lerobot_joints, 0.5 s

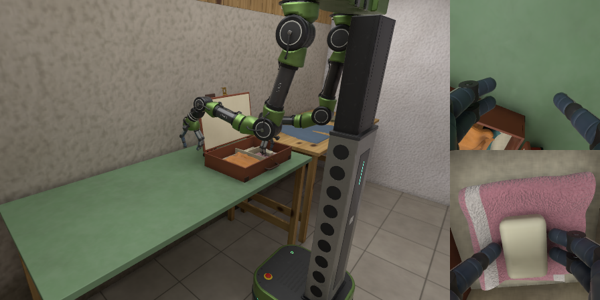R joints -13 0 84 -39 -93 -75, 444 -207 45, 1 0 -100, 0 100 0, 53, tips 0 -36 145, 12 34 146, -12 34 146. L joints 11 7 100 -6 -67 -170, 563 325 191, 0 0 -100, 94 34 0, 64, tips 0 41 146, 12 -40 147, -12 -40 147. Torso joints 780. Base. Camera -458 1186 665, 63 -69 -35, -73 -68 2
{"right_j1.pos": -13.2, "right_j2.pos": -0.5, "right_j3.pos": 83.8, "right_j4.pos": -39.1, "right_j5.pos": -92.9, "right_j6.pos": -75.3, "right_grip.pos": 42, "right_thumb_x.pos": 0.0, "right_thumb_y.pos": -35.8, "right_thumb_z.pos": 145.2, "right_index_x.pos": 11.5, "right_index_y.pos": 34.4, "right_index_z.pos": 146.4, "right_middle_x.pos": -11.5, "right_middle_y.pos": 34.5, "right_middle_z.pos": 146.2, "left_j1.pos": 11.0, "left_j2.pos": 6.9, "left_j3.pos": 99.6, "left_j4.pos": -6.2, "left_j5.pos": -67.0, "left_j6.pos": -170.4, "left_grip.pos": 51, "left_thumb_x.pos": 0.0, "left_thumb_y.pos": 41.2, "left_thumb_z.pos": 145.8, "left_index_x.pos": 11.5, "left_index_y.pos": -40.3, "left_index_z.pos": 146.9, "left_middle_x.pos": -11.5, "left_middle_y.pos": -40.3, "left_middle_z.pos": 146.8, "t1.pos": 779.6, "forward.pos": 0.0, "left.pos": 0.0, "turn_left.pos": 0.0}

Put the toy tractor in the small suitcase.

{"right_j1.pos": -13.2, "right_j2.pos": -0.8, "right_j3.pos": 85.6, "right_j4.pos": -39.1, "right_j5.pos": -94.0, "right_j6.pos": -76.3, "right_grip.pos": 49, "right_thumb_x.pos": 0.0, "right_thumb_y.pos": -39.8, "right_thumb_z.pos": 145.2, "right_index_x.pos": 11.5, "right_index_y.pos": 38.4, "right_index_z.pos": 146.4, "right_middle_x.pos": -11.5, "right_middle_y.pos": 38.5, "right_middle_z.pos": 146.2, "left_j1.pos": 11.0, "left_j2.pos": 6.9, "left_j3.pos": 99.6, "left_j4.pos": -6.2, "left_j5.pos": -67.0, "left_j6.pos": -170.4, "left_grip.pos": 51, "left_thumb_x.pos": 0.0, "left_thumb_y.pos": 40.9, "left_thumb_z.pos": 145.8, "left_index_x.pos": 11.5, "left_index_y.pos": -40.6, "left_index_z.pos": 147.0, "left_middle_x.pos": -11.5, "left_middle_y.pos": -40.7, "left_middle_z.pos": 146.9, "t1.pos": 779.6, "forward.pos": 0.1, "left.pos": -0.1, "turn_left.pos": 0.0}
